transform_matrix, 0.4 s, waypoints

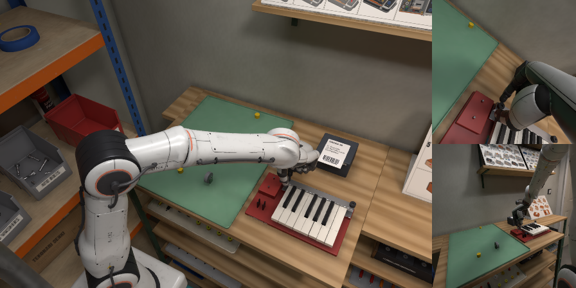R 577 -278 948, -3 -1 -100, 100 -8 -3, 8, tips 20 46 176, 23 87 178, 9 63 99, -14 58 88, -31 57 80. Base. Camera -86 -450 1801, 58 38 -71, 47 -88 -9
matrix: 0.076 0.997 -0.028 0.577 0.997 -0.076 -0.010 -0.278 -0.012 -0.027 -1.000 0.948; gripper: 0.008; thumb: 0.020 0.046 0.176; index: 0.023 0.087 0.178; middle: 0.009 0.063 0.099; ring: -0.014 0.058 0.088; little: -0.031 0.057 0.080
base: 0.000 0.000 0.000

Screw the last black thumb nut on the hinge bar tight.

matrix: 0.076 0.997 -0.028 0.577 0.997 -0.076 -0.010 -0.278 -0.013 -0.027 -1.000 0.948; gripper: 0.000; thumb: 0.005 0.056 0.176; index: 0.037 0.077 0.177; ring: -0.014 0.058 0.089; little: -0.030 0.057 0.079
